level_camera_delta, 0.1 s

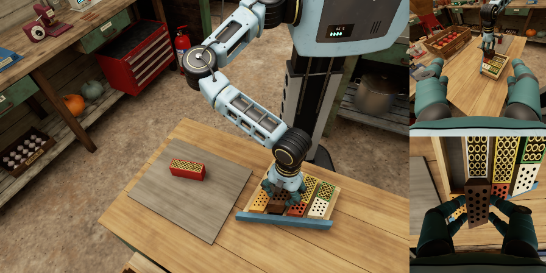R 137 701 352, 0 100 0, 82 0 -57, 35, tips 19 -25 130, 19 26 131, -19 26 131, -19 -25 131. L 494 484 300, -93 36 -5, -1 12 99, 112, tips 19 66 131, 19 -66 131, -19 -66 131, -19 66 131. Base. Camera 824, -10 76 64, 99 13 0

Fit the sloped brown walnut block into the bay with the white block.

R501512502500500500485t500510497i500485495m500486496r500514496 L500500500 B500500500
